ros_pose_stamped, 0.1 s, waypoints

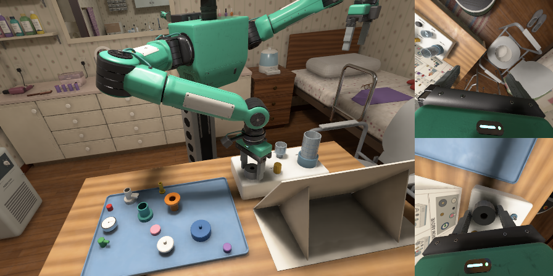R 567 -270 99, 0 0 -100, -100 8 0, 62. L 597 212 414, 0 0 -100, 0 100 0, 110. Base. Camera 928 -696 579, -69 49 -53, 62 78 -8
right_pose: {position: {x: 0.5674, y: -0.2702, z: 0.0990}, orientation: {x: -0.679, y: 0.734, z: 0.001, w: 0.000}}
right_gripper: {position: 0.0622}
left_pose: {position: {x: 0.5969, y: 0.2125, z: 0.4141}, orientation: {x: 0.000, y: -1.000, z: 0.000, w: 0.001}}
left_gripper: {position: 0.1100}
base: {forward: 0.0000, left: 0.0000, turn_left: 0.000}

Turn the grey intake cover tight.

right_pose: {position: {x: 0.5680, y: -0.2704, z: 0.0989}, orientation: {x: -0.833, y: 0.553, z: 0.001, w: 0.000}}
left_pose: {position: {x: 0.5972, y: 0.2126, z: 0.4138}, orientation: {x: 0.000, y: -1.000, z: 0.000, w: 0.000}}
